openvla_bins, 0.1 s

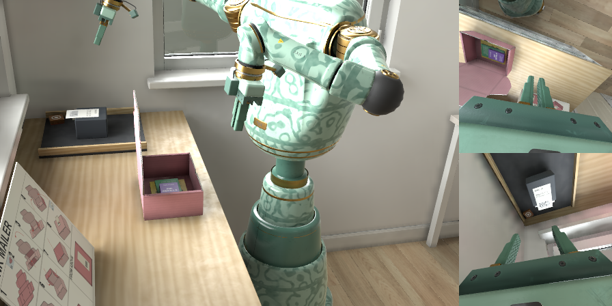R -460 -402 1867, -42 83 35, 15 45 -88, 65. L 19 -69 1253, -19 87 46, 31 50 -81, 9. Base. Camera 839, 4 -89 -45

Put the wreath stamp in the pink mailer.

128 128 128 128 128 128 151 128 128 128 128 128 128 22 120 119 139
